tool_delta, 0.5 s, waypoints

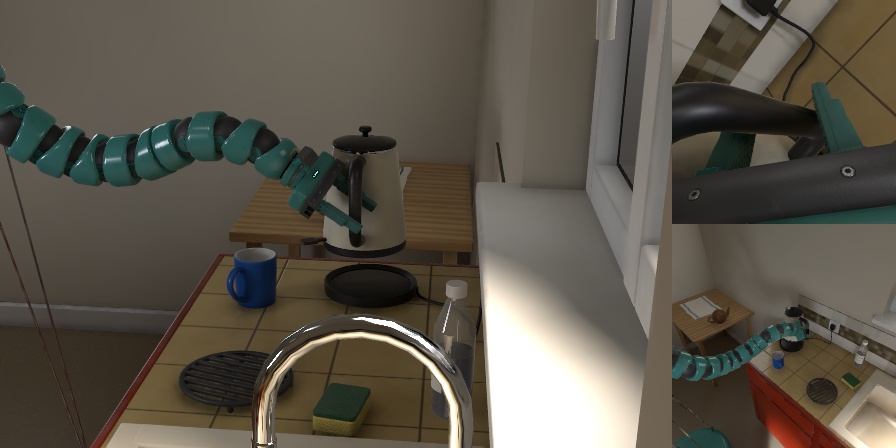R 48 530 1622, 83 53 -18, -46 48 -74, 45. Camera 736, 0 32 95, 100 0 0

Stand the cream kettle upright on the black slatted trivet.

R578664423487509514495
